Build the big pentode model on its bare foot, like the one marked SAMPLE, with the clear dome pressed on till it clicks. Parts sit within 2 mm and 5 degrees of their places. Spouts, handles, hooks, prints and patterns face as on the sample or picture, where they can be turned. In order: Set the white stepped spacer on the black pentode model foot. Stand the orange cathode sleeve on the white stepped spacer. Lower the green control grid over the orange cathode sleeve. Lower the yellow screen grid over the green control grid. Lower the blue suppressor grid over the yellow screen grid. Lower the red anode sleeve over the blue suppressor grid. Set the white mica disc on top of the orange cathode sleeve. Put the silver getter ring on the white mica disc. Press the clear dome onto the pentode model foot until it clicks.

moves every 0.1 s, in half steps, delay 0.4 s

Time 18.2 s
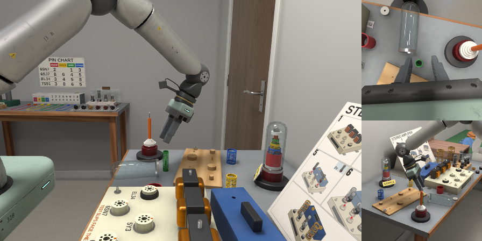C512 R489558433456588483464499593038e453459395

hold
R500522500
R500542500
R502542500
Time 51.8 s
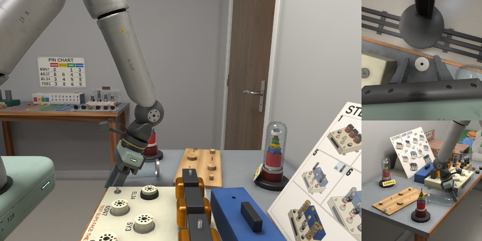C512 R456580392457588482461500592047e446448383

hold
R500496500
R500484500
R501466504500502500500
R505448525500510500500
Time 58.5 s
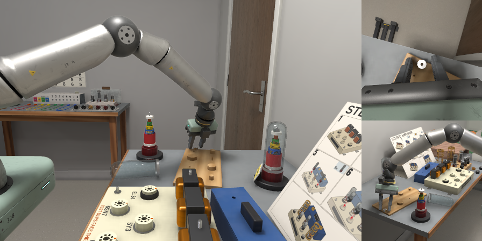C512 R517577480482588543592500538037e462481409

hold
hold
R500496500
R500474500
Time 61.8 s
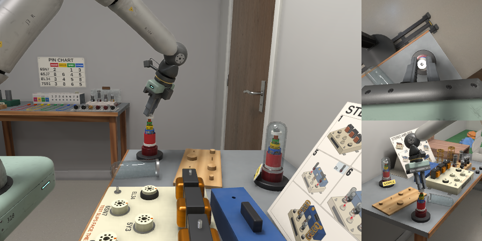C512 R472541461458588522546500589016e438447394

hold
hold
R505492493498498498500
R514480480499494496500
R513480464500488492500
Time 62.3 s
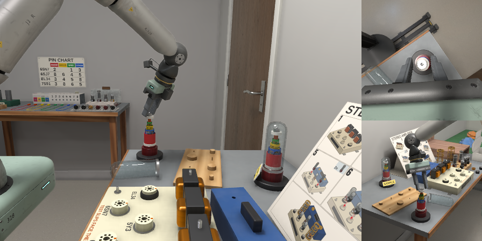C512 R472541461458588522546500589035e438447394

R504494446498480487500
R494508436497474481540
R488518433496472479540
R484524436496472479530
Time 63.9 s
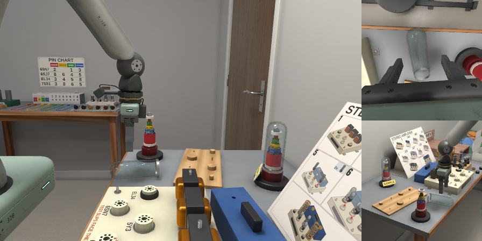C512 R464559418498600500481499598077e418434378

hold
hold
R500518500
R500540500
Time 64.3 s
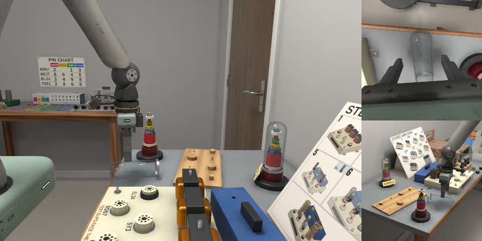C512 R464564416500600500479500598077e420434380

R500554500
R500556500
R500546500
R500532500
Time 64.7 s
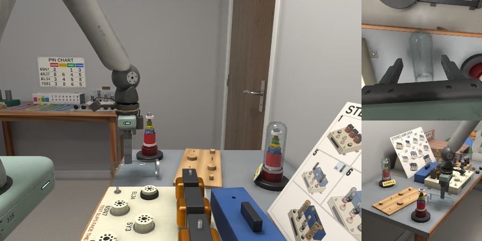C512 R464567416500600500479500598077e421435381

R498516500
hold
hold
R500500500500500500471
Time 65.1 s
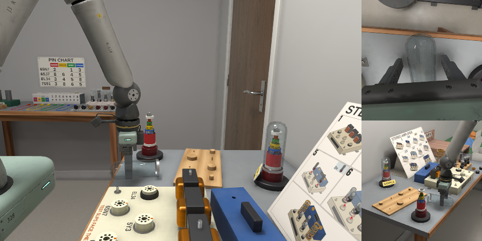C512 R464578416500600500479500598077e429440386

hold
hold
hold
R500498500
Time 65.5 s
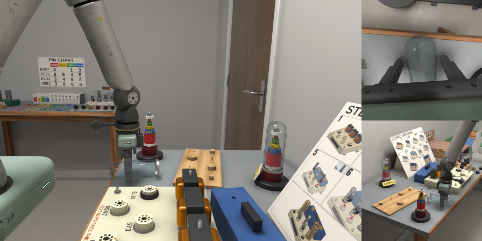C512 R464579416500600500479500598077e431441387

R500486500
R502470502500500502500
R500452510502504513500
R501442518504508523500e492490478
R501440525504510531500e503496484
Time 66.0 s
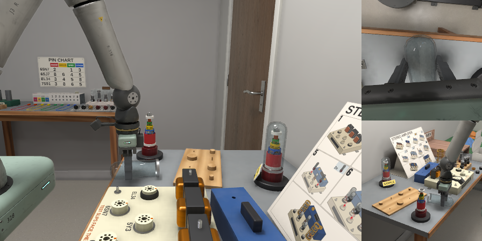C512 R464579416500600500479500598054e431441387

R498444530504510535500
R501448529505512536500
R501448529505512536500
R501450529505512536500
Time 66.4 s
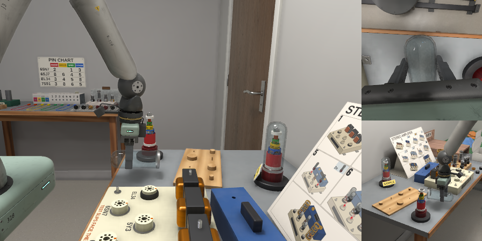C512 R464569418491600502482497598054e427438383

R501452529506512534500
R501450529506512534500
R501450529505512536500
R503450529505512536500
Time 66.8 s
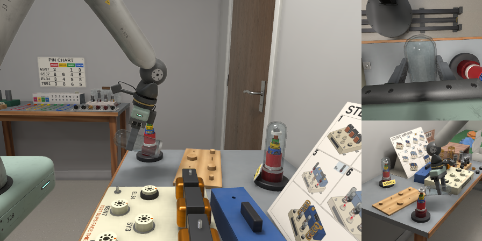C512 R464557425465594507493490599054e432439381

R503448529505512536500
R503448529505512536500
R503448529505512536500
R503448529505512536500
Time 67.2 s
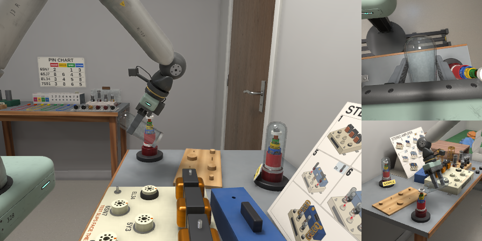C512 R464546431443581514505486599054e438443381

R505448529505512536500
R507448530506512534500
R505446529506512534500
R504446531504510535500
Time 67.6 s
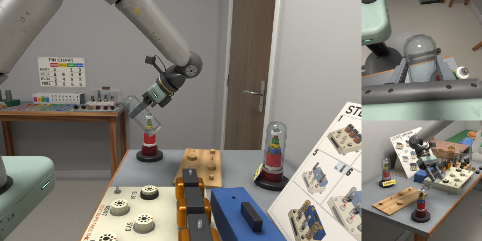C512 R464534438425562523518486597054e446447382

R508448532505512536500
R510452534505512536500
R511458539505512536500
R515476552504512533500e536536501
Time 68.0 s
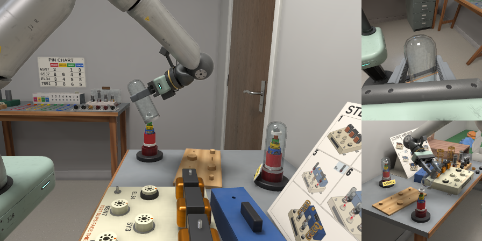C512 R465522444414540532530489595054e451452382

R518494556505510529500e542546502
R515510541505508519500e533540506
R507522526502504509500
R502516511500502502500
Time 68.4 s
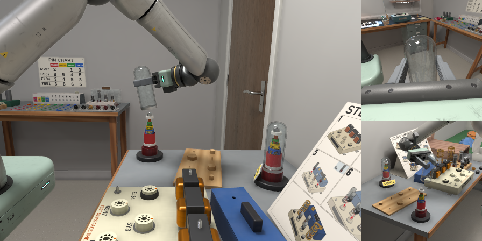C512 R467511452410515541540495591054e457457383

hold
hold
hold
R502520500
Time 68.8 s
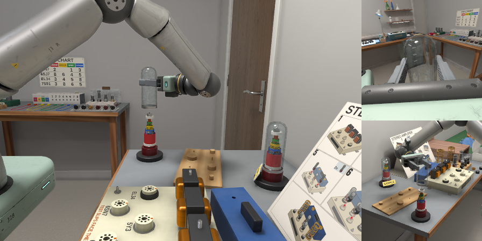C512 R470513461411500545545500589054e464465384

R502542500
R502564500
R500576500
R500580500
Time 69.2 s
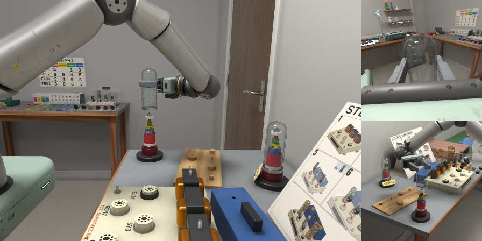C512 R470513462411500546546500589054e464466385

R500576500
R498568500500500500500
R498556500
R500542500
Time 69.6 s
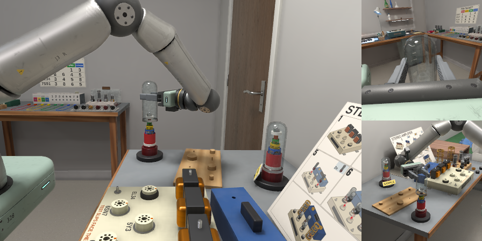C512 R471526462411500546546500589054e468472386

R500530500
R500516500
hold
hold
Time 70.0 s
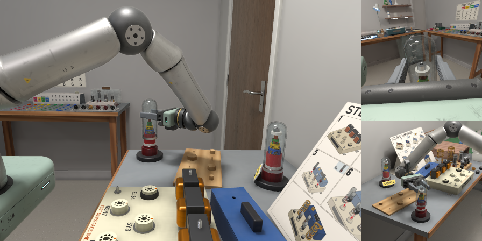C512 R470541462411500546546500589054e473481389

hold
R500502500
R500506500
R500508500
R500510500
R500512500
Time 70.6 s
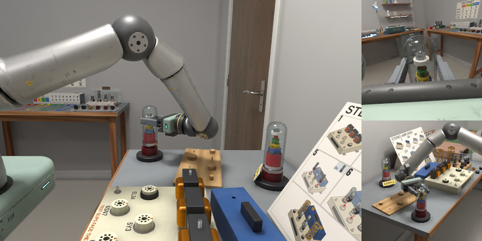C512 R470545462411500546546500589054e474484389

R500512500
R500510500
R500514500
R500518500
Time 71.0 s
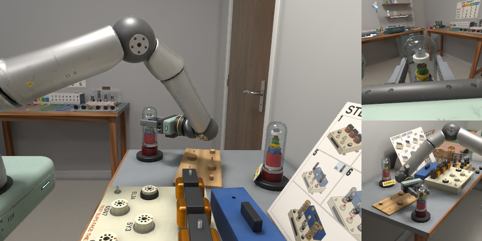C512 R470547462411500546546500589054e475485389

R502522498
R502502500500500500500
hold
hold
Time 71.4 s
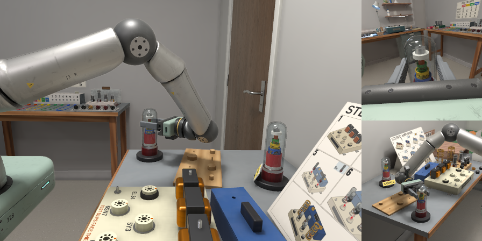C512 R470548462411500546546500589054e475486390

hold
hold
hold
hold
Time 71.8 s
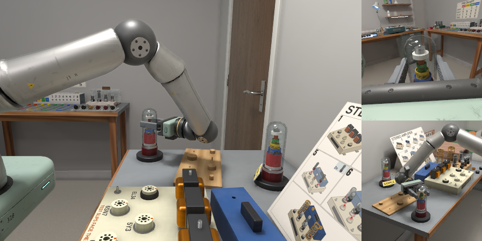C512 R470548462411499546546500589054e475486390

R502500498
R502498498
hold
hold
hold
R500500500
hold
hold
hold
R500500500500500500524
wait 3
R507498495
R523490488
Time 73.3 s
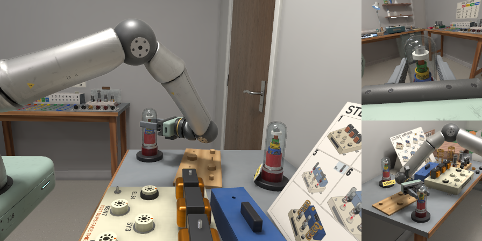C512 R470548462411499546546500589063e475486390

R539480479
R554468472
R563456467e511504465
R561450467e516508450
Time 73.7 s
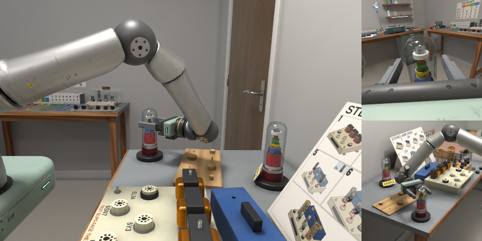C512 R471548461411499546546500589078e475486389

R550454473500500500500e512508456
R534466482e508506471
R520478490500500500500e506506481
R509490496e504504489
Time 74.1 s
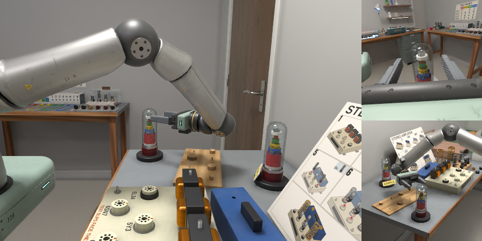C512 R484540455411500546546500589078e477487385

hold
hold
hold
hold
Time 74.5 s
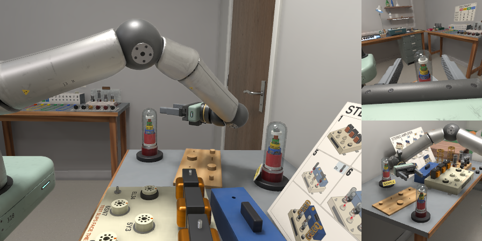C512 R491533451411500546546500589078e479489378

hold
hold
hold
hold
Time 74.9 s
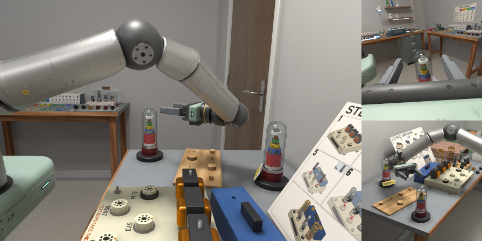C512 R490533451411500546546500589078e479489377

hold
hold
hold
hold
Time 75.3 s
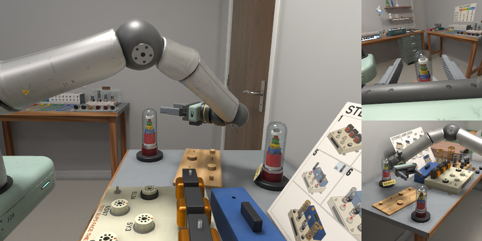C512 R490533451411500546546500589078e479489377

done
